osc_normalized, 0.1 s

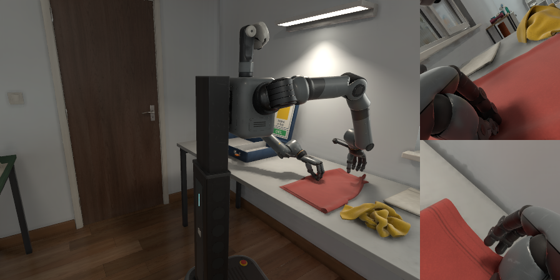R 673 -85 71, -4 1 -100, 95 30 -4, 59, tips 17 9 124, 27 84 125, 6 85 125, -16 85 121. L 495 -25 18, 8 -39 -92, -43 82 -38, 0, tips 16 -47 121, 24 -53 124, 6 -50 124, -13 -48 121. Base. Camera -475 -986 561, 33 91 -26, 94 -34 0

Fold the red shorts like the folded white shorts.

[0.023, 0.035, -0.100, -0.006, 0.009, -0.043, -0.23, 0.000, 0.000, 0.000, 0.000, 0.000, 0.000, 0.000, 0.000, 0.000, 0.000, 0.000, 0.000, 0.000, 0.000, 0.000, 0.000, 0.000, 0.000, 1.00, 0.000, 0.000, 0.000, 0.000, 0.000, 0.000, 0.000, 0.000, 0.000, 0.000, 0.000, 0.000, 0.000, 0.000, 0.000]
